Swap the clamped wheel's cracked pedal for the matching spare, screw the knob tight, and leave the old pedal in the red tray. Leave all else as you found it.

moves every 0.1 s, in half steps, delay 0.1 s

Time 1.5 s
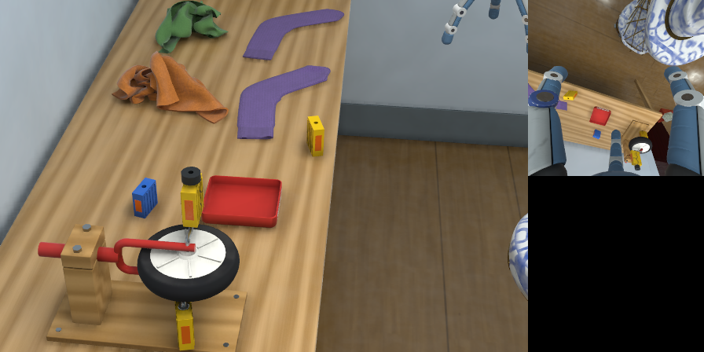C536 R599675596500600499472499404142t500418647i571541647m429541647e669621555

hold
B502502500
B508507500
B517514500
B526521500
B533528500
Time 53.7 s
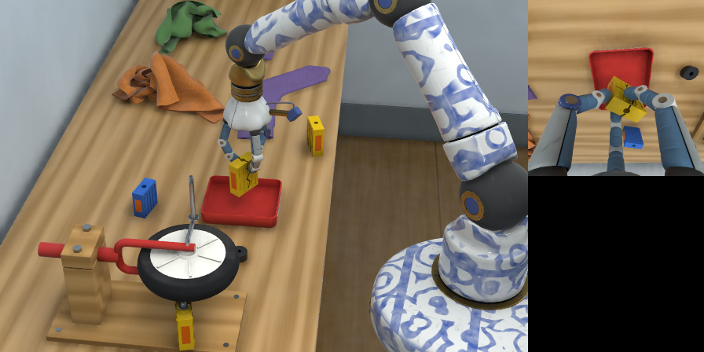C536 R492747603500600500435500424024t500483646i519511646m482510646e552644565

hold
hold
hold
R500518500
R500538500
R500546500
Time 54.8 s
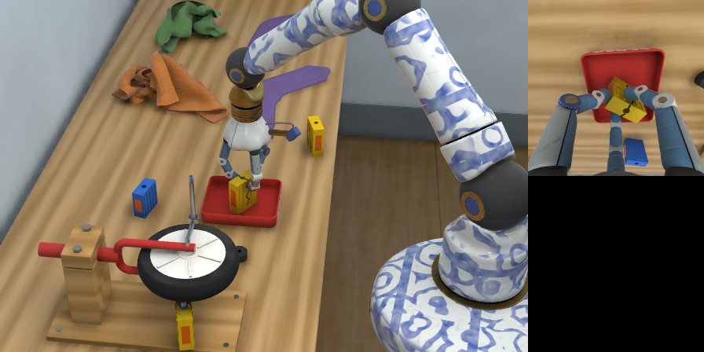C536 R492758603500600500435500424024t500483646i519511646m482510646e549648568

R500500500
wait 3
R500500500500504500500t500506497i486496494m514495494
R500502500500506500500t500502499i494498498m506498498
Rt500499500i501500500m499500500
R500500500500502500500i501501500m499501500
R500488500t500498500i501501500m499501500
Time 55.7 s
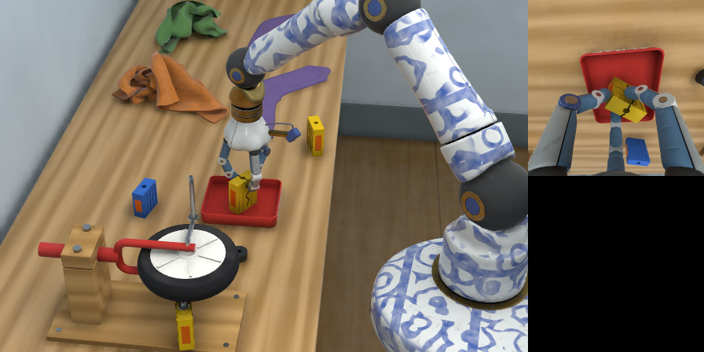C536 R492758603500600500433500426026t500482646i520511646m481511647e549648568

R502472501t500497500i501501500m498501500
R502452501t500495500i503502500m497502500
R502440501t500488500i509505500m492505500
R506434507t500484500i513508500m488507500
R514436517498502499500t500486500i510506500m490506500
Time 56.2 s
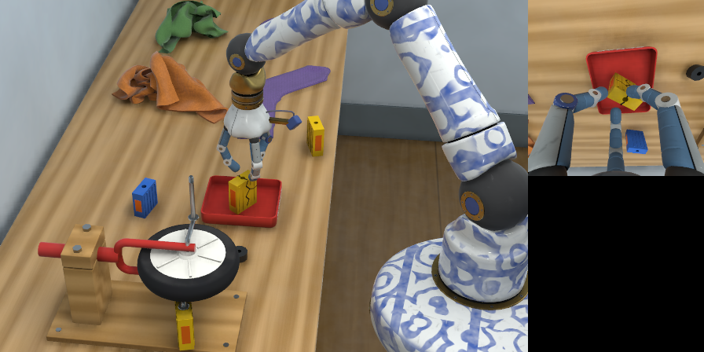C536 R492749603500600500433500426036t500476646i524514647m477513647e552644566

R533444539i505503500
R551454562500504500500
R566466577500506500500
R571478582500506500500
R572490584500506500500
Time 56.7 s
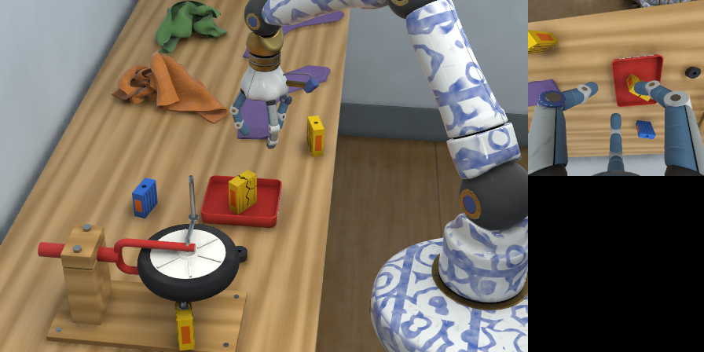C536 R502736615500600500431500428060t500462646i533519647m467519647e559641566

R572500584501506498500
R572508584501506498500
R571516582500506500500
R566528577500506500500
R559540570
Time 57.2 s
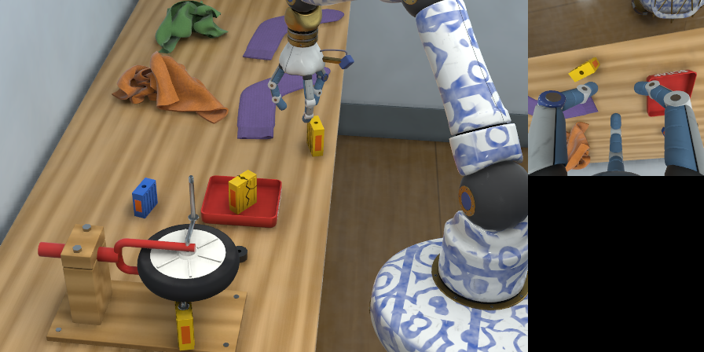C536 R521736637500600500427499432060t500462646i533519647m467519647e567646575

R542544549503504499500
R524540526
R508524508
R501508503500500500500
hold
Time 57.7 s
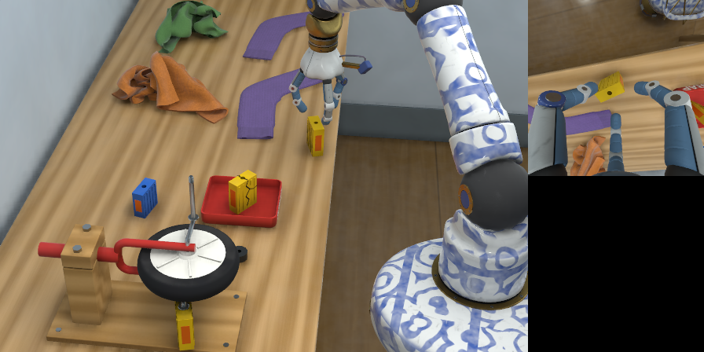C536 R530745648500600500425500434060t500462646i533519647m467519647e569653582

hold
R496514498500502500500t500503500i497499500m503499500
R495530498500504500500t500505500i495497500m505497500
R495544498500504500500
R495548498500504500500t500501500i499499500m501499500
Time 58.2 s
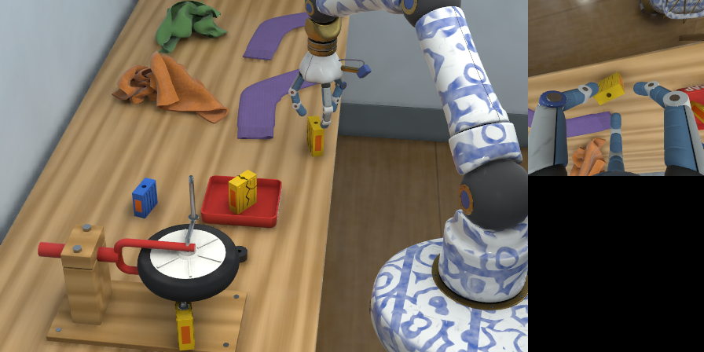C536 R530748647500600500424500435056t500464646i531518647m469518647e568654583

R496544498t500504499i495497498m506497498
R498536499t500502500i498499500m502499500
R500520500t500503500i495497499m505497499
Rt500507498i491495497m509495497
R500500500t500500501i501501500m499501500
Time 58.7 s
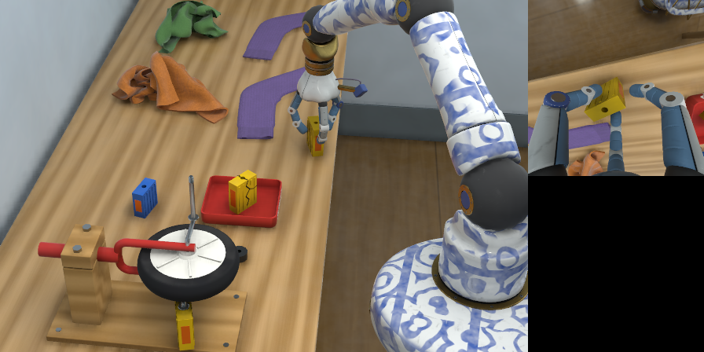C536 R529758647500600499423500436045t500469646i526515646m474515646e567658586

Rt500498501i503502501
Rt500499501i502501502m499501502
Rt500505500i498499501m502499501
Rt500505500
Rt500505500i496498500m504497500
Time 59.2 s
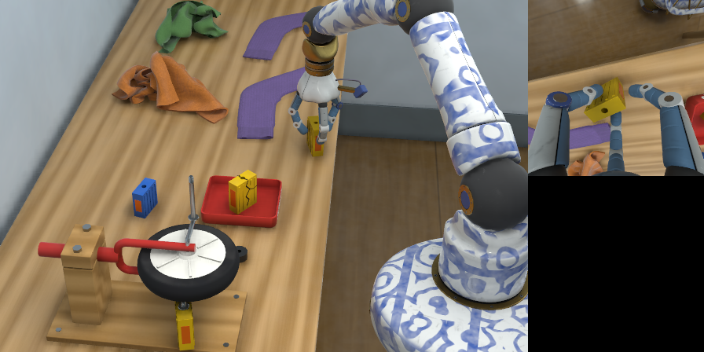C536 R529759647500600500423500436041t500471647i525514646m476514646e567658586

Rt500505500i496498500m504497500
Rt500505500i496498500m504498500
Rt500505500i496498500m504498500
Rt500499500i496497500m500500499
Ri496497500m500500499
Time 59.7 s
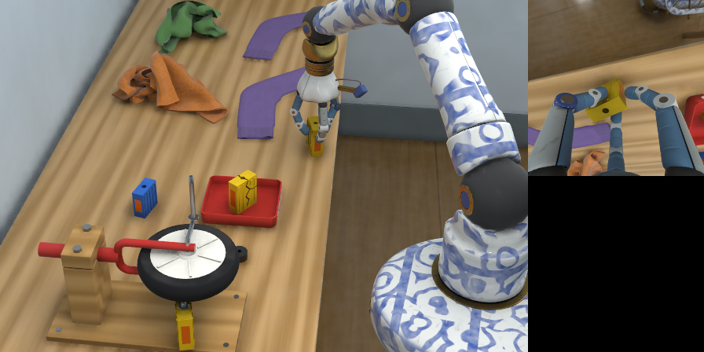C536 R529758647500600500423500436030t500478647i520512646m480512647e567658586

Ri496497500
Ri496498500m500499500
Ri496498500m499499500
Ri496498500
Rt500502499i498499499m502499499
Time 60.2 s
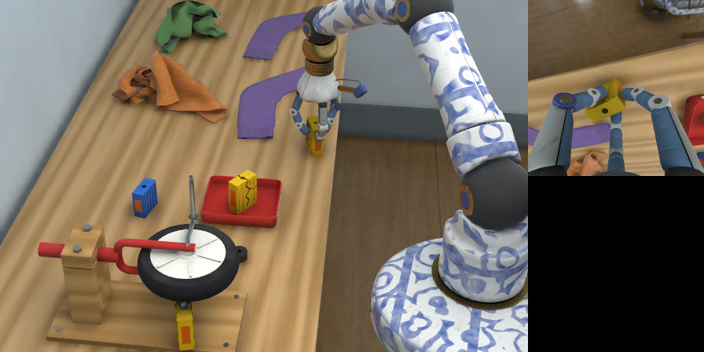C536 R529759647500600500423500436028t500476647i515508647m479512646e567658586

Rt500506498i495497497m506497498
Ri495497497m507496498
R500496500t500506498i495497497
R500480500t500506498i494496497m507495497
R501462498t500507497i492496496m508494496
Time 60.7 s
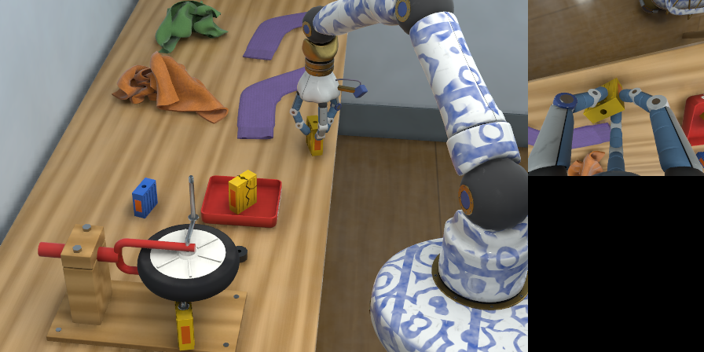C536 R529758647500600500423500436024t500478646i512507646m480512646e567658586

R497446492m509494496
R491434481t500507497
R477428457500502500500t500508497i492495495m510493495
R467426437500504500500t500509496i490494494m512493494
R460428423500506500500t500510496m513492494
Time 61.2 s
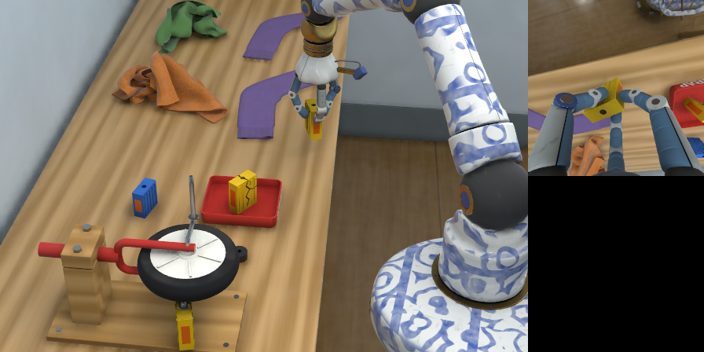C536 R527744643500600500423500437022t500478646i511507645m481511646e568650579

R458430418500506500500
R455434414500506500500m512492494
R453436414498506499500
R454438412498508499500
R454440412497508501500
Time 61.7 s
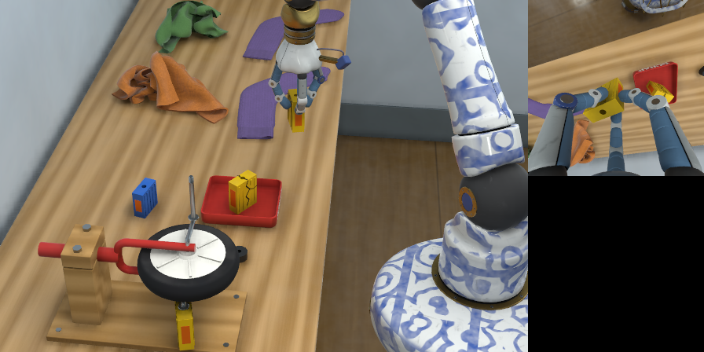C536 R516726622500600501419500441022t500478646i511506645m481511646e566636563

R454442412497508501500
R454442412500508500500
R452444411500508500500
R453444409498508499500
R452446411497508501500
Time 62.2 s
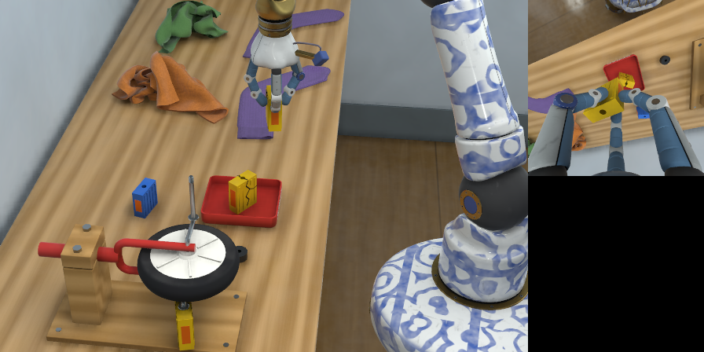C536 R503711598500600501415500447022t500478646i511506645m481511646e566628549

R452448411499508502500
R453448409500508500500
R453448409498508499500
R451450408498508499500i491495495m512491494
R451452408499508502500
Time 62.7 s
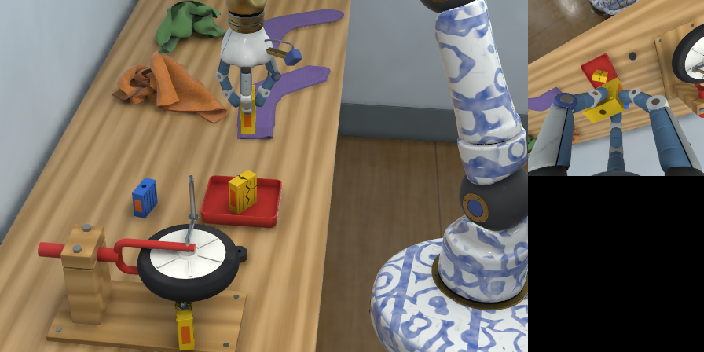C536 R491697574500600501411500453022t500478646i511506645m481511646e564625539

R450454406499508502500
R450456406497508501500
R450458406498506499500e467510494
R450462406500506500500
R452468406499506502500
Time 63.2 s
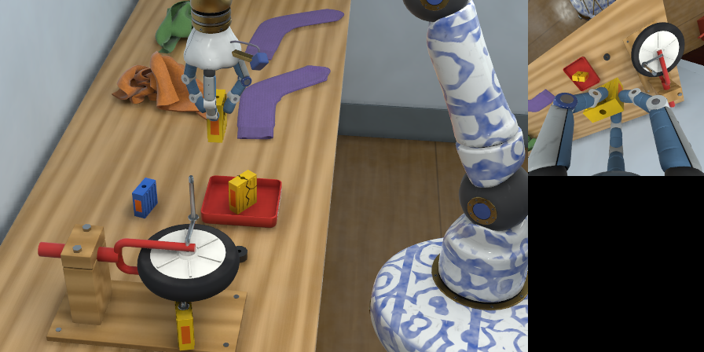C536 R478685550500600500409500460022t500478646i511506645m481511646e558626534

R455478414499504502500
R467496437
R478512462
R490512483
R498504495
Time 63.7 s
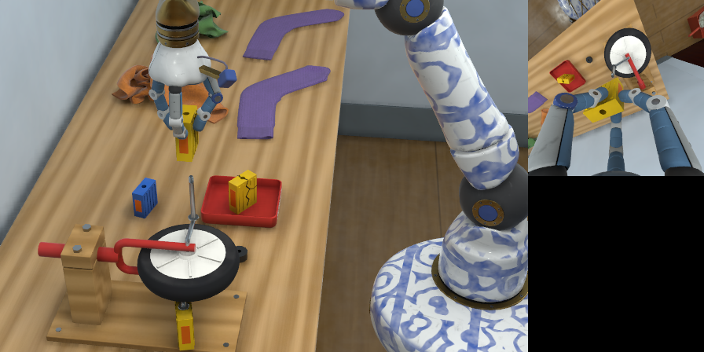C536 R468682531500600500407500462022t500478646i511506645m481511646e549630531

Ri492496496m512490493
hold
R502502501
R506512496
R510524493
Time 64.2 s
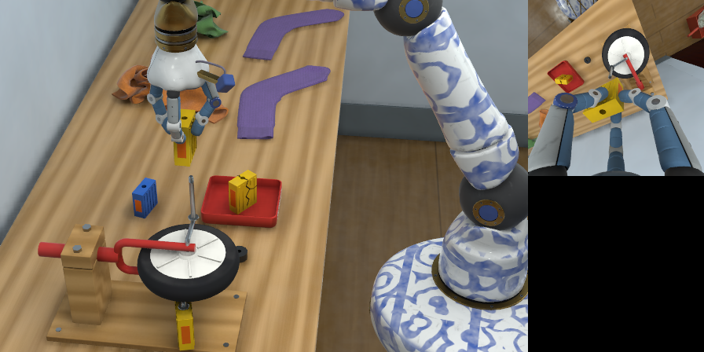C536 R468683530500600500407500462022t500478646i511506645m481511646e549630531

R510530493
R507530494
R503524497
R500518500
R501514503
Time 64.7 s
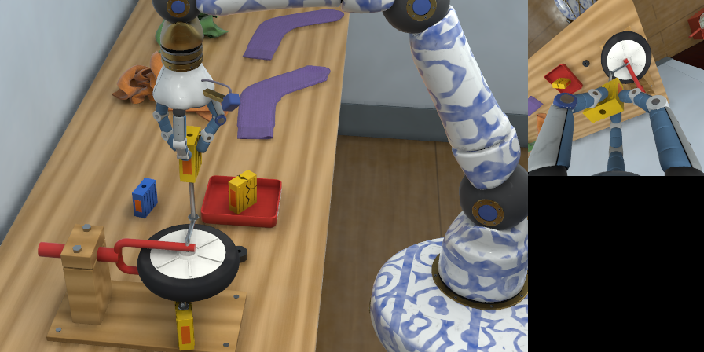C536 R470690528500600500407500462022t500478646i511506645m481511646e551628531

R500512504
R500510504
R501510503
R502510501
R500510500
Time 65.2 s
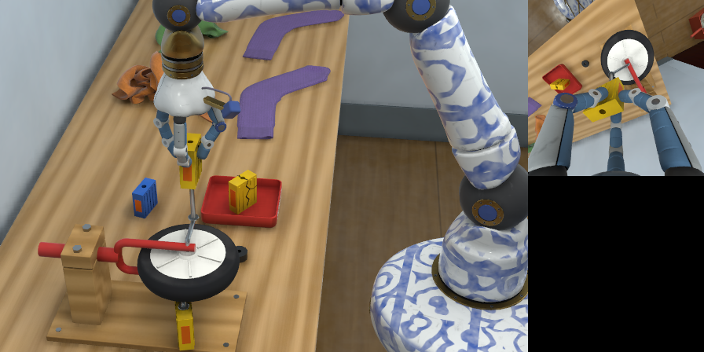C536 R470693529500600500407500462022t500478646i511506645m481511646e551628531

R500508500
hold
hold
R500498500
R500500500501500498500
